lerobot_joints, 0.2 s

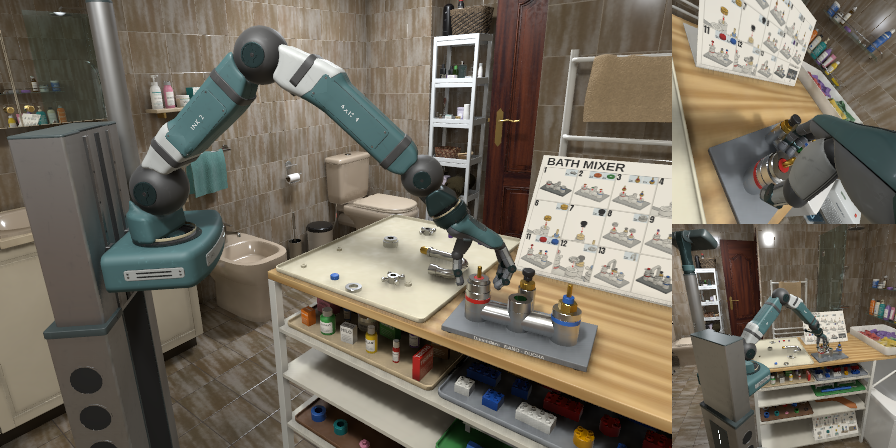R joints 15 39 95 10 0, 680 -152 973, 0 0 -100, 96 -26 0, 54, tips 15 12 124, 24 81 125, 6 81 125. Torso joints 671. Base. Camera 358 -923 1359, 6 95 -31, 100 -8 -4
{"j1.pos": 15.2, "j2.pos": 38.5, "j3.pos": 94.6, "j4.pos": 10.1, "j5.pos": 0.1, "grip.pos": 56, "thumb_x.pos": 15.0, "thumb_y.pos": 12.1, "thumb_z.pos": 124.3, "index_x.pos": 24.0, "index_y.pos": 81.1, "index_z.pos": 125.2, "middle_x.pos": 6.4, "middle_y.pos": 81.2, "middle_z.pos": 125.0, "t1.pos": 670.9, "forward.pos": 0.0, "left.pos": 0.0, "turn_left.pos": 0.0}

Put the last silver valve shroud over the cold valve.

{"j1.pos": 15.2, "j2.pos": 38.5, "j3.pos": 94.6, "j4.pos": 10.1, "j5.pos": 0.1, "grip.pos": 57, "thumb_x.pos": 15.0, "thumb_y.pos": 11.8, "thumb_z.pos": 124.3, "index_x.pos": 24.0, "index_y.pos": 82.1, "index_z.pos": 125.1, "middle_x.pos": 6.4, "middle_y.pos": 82.1, "middle_z.pos": 125.0, "t1.pos": 670.9, "forward.pos": 0.0, "left.pos": 0.0, "turn_left.pos": 0.0}
